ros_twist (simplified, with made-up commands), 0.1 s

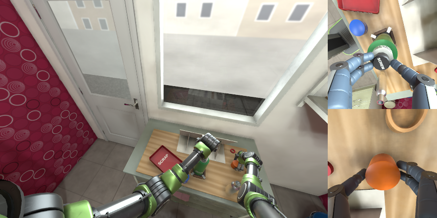R 575 -541 44, -1 0 -100, -99 16 1, 55, tips 0 -36 145, 12 36 147, -12 35 147. L 518 -238 251, -4 3 -100, 79 -61 -5, 32, tips 0 25 144, 12 -25 146, -12 -25 146. Base. Camera 118 4 1002, 75 6 -66, 8 -100 0

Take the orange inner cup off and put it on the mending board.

right_twist: {linear: {x: -0.004, y: -0.004, z: 0.055}, angular: {x: 0.00, y: 0.00, z: 0.00}}
right_gripper: {position: 0.065}
right_thumb: {thumb_x: 0.000, thumb_y: -0.046, thumb_z: 0.000}
right_index: {index_x: 0.000, index_y: 0.037, index_z: 0.000}
right_middle: {middle_x: 0.000, middle_y: 0.047, middle_z: 0.000}
left_twist: {linear: {x: -0.003, y: 0.002, z: 0.001}, angular: {x: 0.01, y: 0.01, z: 0.09}}
left_gripper: {position: 0.028}
left_thumb: {thumb_x: 0.000, thumb_y: -0.012, thumb_z: 0.001}
left_index: {index_x: 0.000, index_y: 0.023, index_z: -0.003}
left_middle: {middle_x: 0.000, middle_y: 0.012, middle_z: -0.004}
cmd_vel: {linear: {x: 0.000, y: 0.000}, angular: {z: 0.00}}
